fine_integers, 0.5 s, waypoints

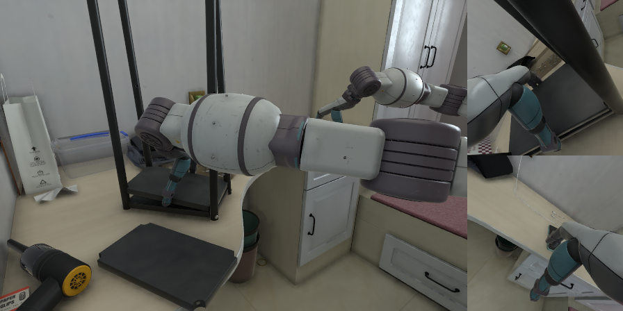R 855 140 855, 0 0 -100, 100 0 0, 119, tips 21 -14 152, 30 130 154, 6 130 155. L 833 805 830, 24 12 -96, -67 74 -8, 119, tips 21 22 147, 29 -139 148, 6 -138 150. Camera 174 1062 1168, 78 -52 -34, -56 -83 -1
85509,14049,85514,-22210,-22195,23,11900,2126,-1355,15192,2996,12957,15361,573,13025,15452,83288,80534,82967,-10510,26690,264,11900,2147,2178,14657,2950,-13931,14803,583,-13850,15030

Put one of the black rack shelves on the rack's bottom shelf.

85538,13999,85449,-22201,-22187,36,11900,2124,-1353,15192,2996,12954,15362,572,13022,15453,83365,80428,81009,-10663,27355,41,11900,1960,1237,14905,2916,-12759,15214,586,-13096,15169
